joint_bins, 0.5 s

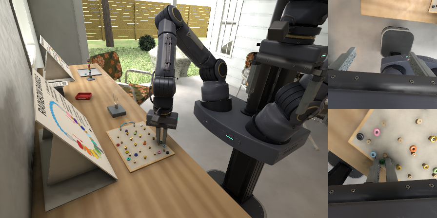R joints -6 48 21 100 -45 52 7, 451 -53 21, 0 0 -100, 74 -67 0, 12. L joints -25 -4 -11 100 -20 90 15, 341 244 305, 0 0 -100, 0 -100 0, 110. Torso joints 527. Base. Camera 765 431 466, -49 -74 -47, -85 53 5

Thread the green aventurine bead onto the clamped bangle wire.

138 98 132 124 150 151 125 1 128 128 128 128 128 128 128 255 128 128 128 128
